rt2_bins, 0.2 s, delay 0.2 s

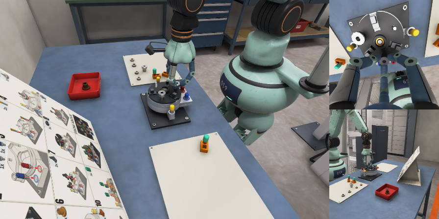R 360 68 108, 0 0 -100, -70 -72 0, 18, tips 0 -17 146, 15 8 146, -15 9 146. Base. Camera 565 538 453, -25 -69 -68, -95 30 4

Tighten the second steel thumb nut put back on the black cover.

0 128 128 128 126 128 129 244 128 121 131 138 132 132 120 134 132 128 128 128
